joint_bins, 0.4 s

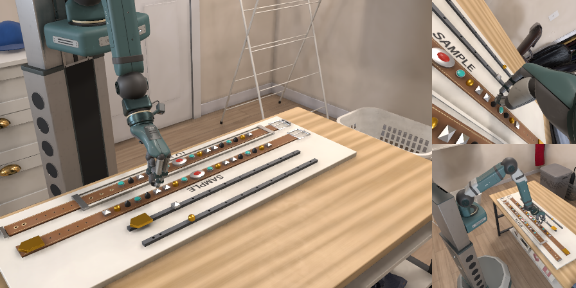R joints 31 56 109 -23 -16, 532 -282 787, -4 -17 -98, 95 -32 1, 2, tips 15 35 124, 16 60 125, 6 44 69. Torso joints 682. Base. Camera 1165 -978 1382, -48 74 -47, 84 55 0

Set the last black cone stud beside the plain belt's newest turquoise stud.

135 126 151 95 74 2 128 128 128 128 128 128 128 128 128 128 128 128 128
